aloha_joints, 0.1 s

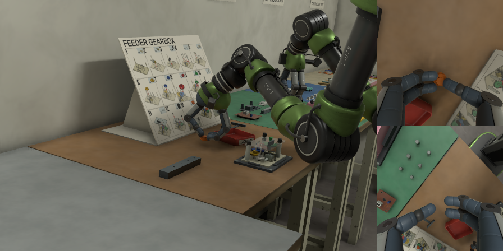R joints 3 -5 141 -26 -102 -152, 403 -288 118, 0 0 -100, -71 71 0, 15, tips 0 -16 130, 12 15 131, -12 15 130. L joints -35 9 104 -36 -83 -132, 521 2 24, 11 4 -99, 94 31 11, 9, tips 0 13 129, 12 -13 130, -12 -12 130. Torso joints 538. Base. Camera -87 1169 391, 48 -84 -25, -86 -51 9
[-0.618, 0.165, 1.817, -0.628, -1.449, -2.305, 0.07, 0.000, 0.013, 0.129, 0.012, -0.013, 0.130, -0.012, -0.012, 0.130, 0.058, -0.086, 2.454, -0.455, -1.781, -2.650, 0.12, 0.000, -0.016, 0.130, 0.012, 0.015, 0.131, -0.012, 0.015, 0.130, 0.538, 0.000, 0.000, 0.000]

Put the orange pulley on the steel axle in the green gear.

[-0.619, 0.171, 1.832, -0.627, -1.467, -2.318, 0.00, 0.000, 0.010, 0.127, 0.012, -0.010, 0.129, -0.012, -0.009, 0.129, 0.058, -0.086, 2.454, -0.455, -1.781, -2.650, 0.12, 0.000, -0.017, 0.130, 0.012, 0.015, 0.131, -0.012, 0.015, 0.130, 0.538, 0.000, 0.000, 0.000]
